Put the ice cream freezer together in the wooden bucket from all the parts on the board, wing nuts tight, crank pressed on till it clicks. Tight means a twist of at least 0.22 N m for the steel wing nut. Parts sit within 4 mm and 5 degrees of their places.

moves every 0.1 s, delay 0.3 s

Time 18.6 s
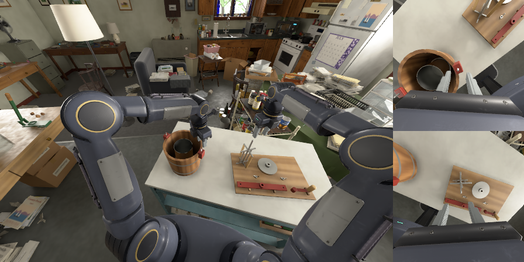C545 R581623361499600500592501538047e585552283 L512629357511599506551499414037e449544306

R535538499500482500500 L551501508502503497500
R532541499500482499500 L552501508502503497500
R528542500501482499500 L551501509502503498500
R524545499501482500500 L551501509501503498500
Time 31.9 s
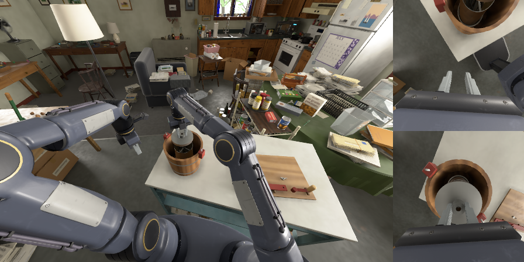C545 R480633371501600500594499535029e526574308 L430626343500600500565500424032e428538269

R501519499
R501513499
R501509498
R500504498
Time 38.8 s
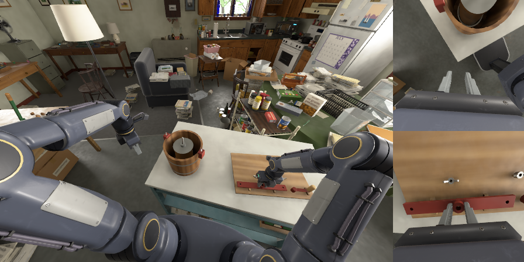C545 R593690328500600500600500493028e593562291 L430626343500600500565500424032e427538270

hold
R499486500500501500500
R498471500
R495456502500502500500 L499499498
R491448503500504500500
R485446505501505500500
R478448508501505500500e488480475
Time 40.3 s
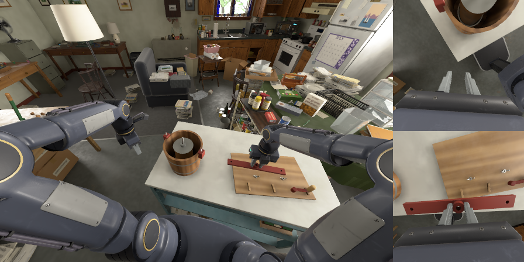C545 R571646336501600500598499479028e581544272 L430626343500600500565500424032e427538270

R453479517500504500500
R452480517501504500500
R452483517501504500500
R451485518500504501500
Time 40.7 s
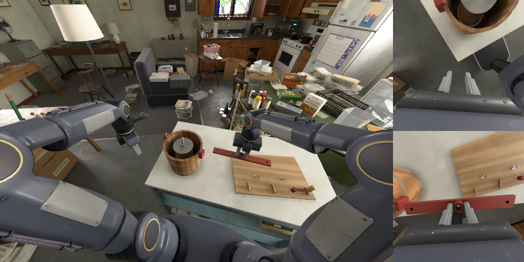C545 R551635344500600500596500471028e573543276 L430626343500600500565500424032e427538270

R451488518500504501500
R452489517501504500500
R450491517501505500500
R451493518501505501500
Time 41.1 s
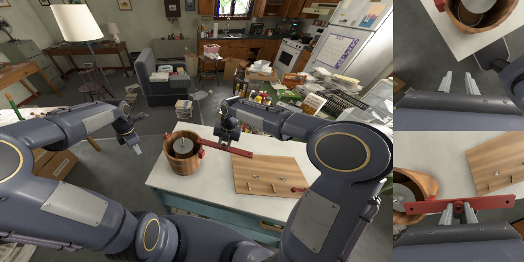C545 R530629352500600500594500465028e562546285 L430626343500600500565500424032e428538270

R450496518500504501500
R452499518500504500500
R451502518501504500500
R454503517501504501500
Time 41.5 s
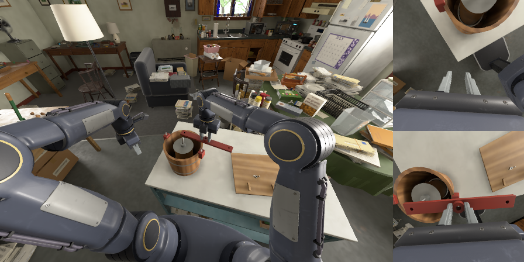C545 R508626360500600500591500458028e547552294 L430626343500600500565500424032e428538269

R464503513501503501500
R477502509501502500500
R489500504
hold
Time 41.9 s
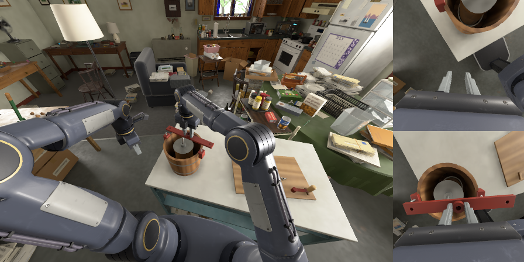C545 R486627368500600499588499452028e530566303 L430626343500600500565500424032e428538269

hold
hold
hold
hold
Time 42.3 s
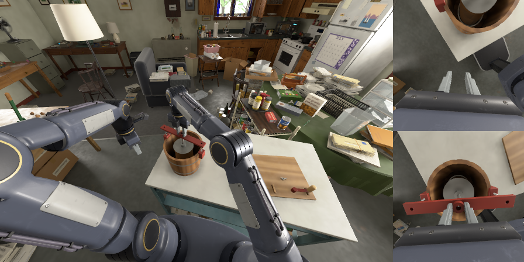C545 R480629371501600500587499451028e523573305 L430626342500600500565500424032e428538269

hold
R502496498
hold
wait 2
R501505498
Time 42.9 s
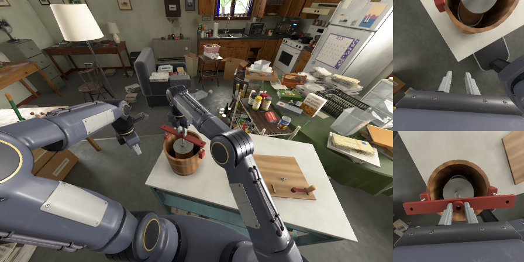C545 R480628371501600500587500451028e524573305 L430626343500600500565500424032e428538269

R501512498501500501500
R501516498
R501515498
R501513498
R501509498
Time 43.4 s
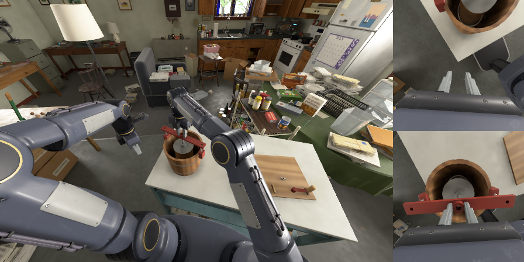C545 R480632371500600500587500451028e524572305 L430626343500600500565500424032e428538269

R501508498
R501508498
R501507499
R501506498
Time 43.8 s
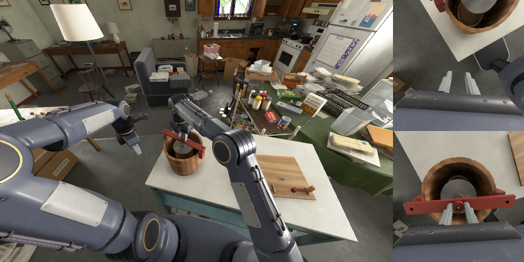C545 R480639371500600501587501451028e525572306 L430626343500600500565500424032e428538269

R501502498
hold
hold
R500501499500500500514
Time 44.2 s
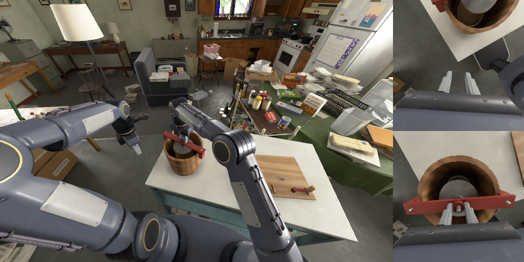C545 R480643371500600501587500451028e525573306 L430626342500600500565500424032e428538269

hold
hold
hold
hold
R501500498
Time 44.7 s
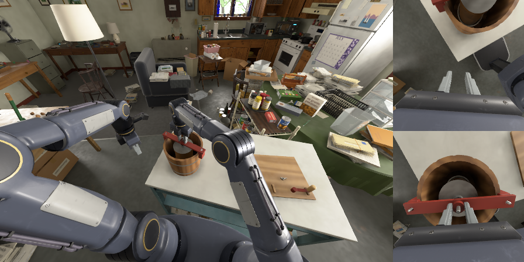C545 R480643371500600501587500451028e525574307 L430626343500600500565500424032e428538270

R502492498
R502480498
R509469497500497500500 L508498499500501500500
R520464494500490500500 L521496499500503500500
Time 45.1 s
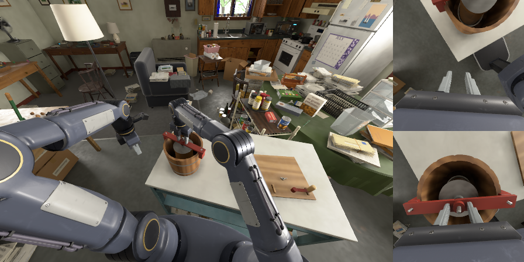C545 R480643371500600501587500451042e525574307 L430626343500600500565500424032e428538270

R534468492500485500500 L535494498500504500500
R545477490500482500500 L546494498500505500500
R551488488500481500500 L552495499500506500500
R552499488500482500500e543480489 L553498499500507500500
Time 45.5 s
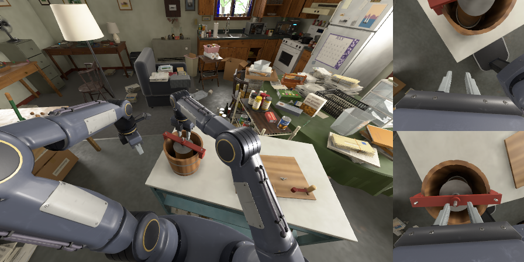C545 R484632370500600501590500457042e528568304 L435626343500600500563500423032e428538270

R552506488500482500497e543485490 L554501499500507500500
R552511488500481500500 L554503499500507500500
R551514488500482500500 L553505499500507499500
R550517489500482499500 L552507499500507499500
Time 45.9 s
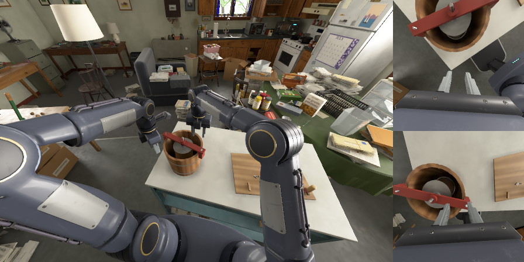C545 R505626366500600501599501483042e545556299 L456624343500600500556500417032e429538274

R550519489500482499495 L552509499500506500500
R550521489499481500500 L552511498501506500500
R549522488499481500500 L551513498501507499500
R548522488500482499500 L551515499500507499500
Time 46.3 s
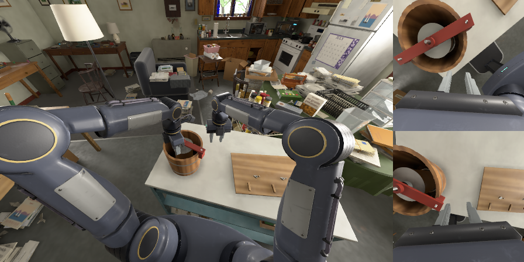C545 R527632361499600501599500511039e562552294 L479627343500600500547500412032e434538286

R548523489500482499500 L550516499500507500500
R548524489500481500500 L550517499500507500500
R548524489500481500497 L550518499500507499500
R547524489500481500500 L549519499500506499500
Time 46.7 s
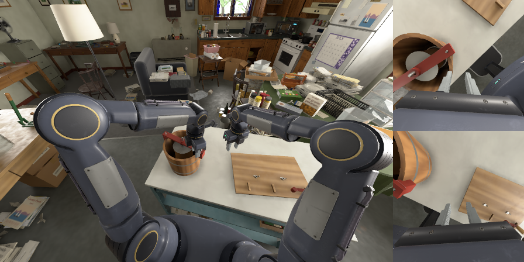C545 R551644356500600500591500542037e577552289 L504633343500600500537500407032e449542302

R547525489500481500496 L548521499501506499500
R547524490501482499500 L547522499501507499500
R546524489501482499500 L546522499500507500500
R547524489500481499500 L547523499500507500500
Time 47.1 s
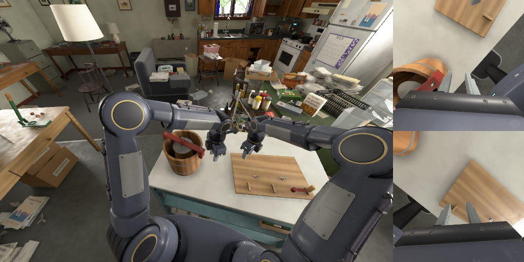C545 R569653352499600500577501564037e586554287 L523641343500600499528499404032e461547310

R548524490500481500500 L546524500501507499500
R547523490500481500500 L545525500501507499500
R547522489500481499500 L545526500500507499500
R548521489500482499500 L544527499500506499500
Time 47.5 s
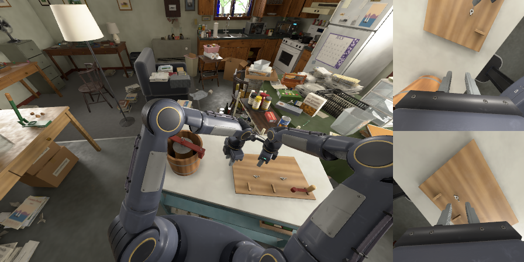C545 R590665348500600500556500583033e596559285 L544651343499600499518500402032e479556318

R546519489500483500500 L542527500501506499500
R546517489501482500500 L543528500501507500500
R538513491501485499500 L542528500501507499500
R528509493500489499500 L540528500500506499500
